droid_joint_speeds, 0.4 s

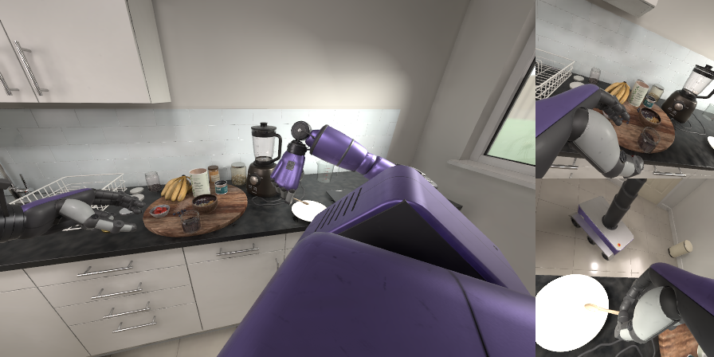R joints -48 76 73 109 -78 102 91, 448 -815 102, 19 -39 -90, -7 91 -40, 0, tips 30 72 195, 33 93 199, 12 79 110, -17 75 98, -39 74 89. L joints 91 13 -86 74 118 -35 31, 795 -250 182, -44 -70 -56, -84 54 0, 99, tips 27 -19 218, 42 -144 220, 11 -145 220, -17 -70 116, -37 -68 104. Torso joints 409. Camera 110 -77 569, 50 -76 -41, -83 -55 1

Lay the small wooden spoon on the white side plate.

[-0.09, 0.01, -0.14, -0.12, -0.12, 0.15, 0.08, 1.00, 0.000, 0.000, 0.000, 0.000, 0.000, 0.000, 0.000, 0.000, 0.000, 0.000, 0.000, 0.000, 0.000, 0.000, 0.000, 0.00, 0.01, 0.00, 0.01, 0.00, 0.01, 0.01, 0.41, 0.000, 0.000, 0.000, 0.000, 0.000, 0.000, 0.000, 0.000, 0.000, 0.000, 0.000, 0.000, 0.000, 0.000, 0.000, 0.000]
